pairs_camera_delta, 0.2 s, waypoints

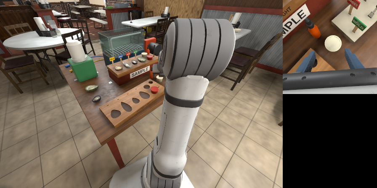R 128 -132 763, 1 23 97, 100 3 -2, 72. Base. Camera 498, 0 -74 -68

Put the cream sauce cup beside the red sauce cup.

position x=+9 y=-9 z=+23 rotation rx=+0.3 ry=+0.1 rz=-0.1
